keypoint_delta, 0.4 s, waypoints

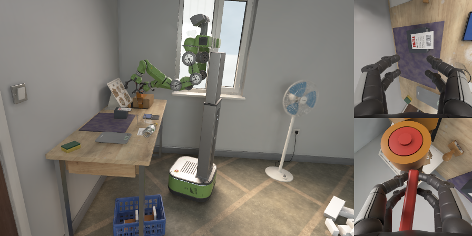R -350 423 2025, -80 37 47, -5 74 -67, 16, tips 20 -14 146, 18 17 146, -18 13 145, -18 -18 147. L -382 384 1785, -50 87 4, 86 50 -7, 55, tips 18 36 147, 18 -35 146, -18 -35 147, -18 36 147. Base. Camera 657, 2 33 95, 100 -6 0

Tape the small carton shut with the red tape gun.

R502488518498517485500494503t500525486i500467485m500469483r500535480 L500500500504502500496498500t500500500i500500500m500500499r500500500 B500500500
